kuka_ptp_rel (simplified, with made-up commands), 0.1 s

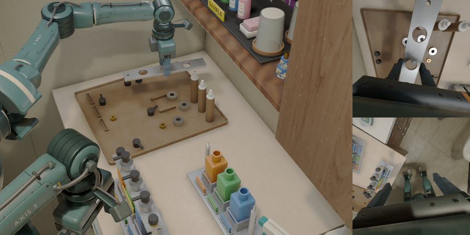R joints 119 15 -92 87 118 -97 74, 416 -9 353, 0 0 -100, 0 -100 0, 110. L joints 70 106 -77 70 97 -86 4, 221 722 167, -1 0 -100, 63 -78 -1, 43. Torso joints 463. Base. Camera 750 -380 1063, -30 67 -67, 92 39 -2

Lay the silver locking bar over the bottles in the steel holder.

L: PTP_REL {A1 -0.10, A2 -0.95, A3 1.10, A4 2.32, A5 -0.51, A6 -0.66, A7 -0.68}
L: GRIP(35.1)
